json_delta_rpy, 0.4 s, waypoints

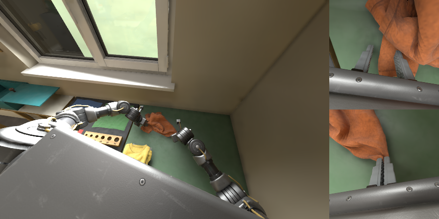R 455 66 55, 38 23 -90, 71 -70 12, 3. L 462 345 16, 27 -7 -96, -14 -99 3, 44. Base. Head 22 53. Camera 119 28 787, 56 23 -80, 38 -93 0

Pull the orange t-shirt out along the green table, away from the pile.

{"right": {"position": {"x": 0.2, "y": 0.0, "z": 0.0}, "grip": 0.05}, "left": {"position": {"x": -0.6, "y": -3.3, "z": -1.2}, "rotation": {"roll": -0.7, "pitch": 0.3, "yaw": 0.0}, "grip": 0.32}, "head": {"pan": -0.1, "tilt": 0.0}}
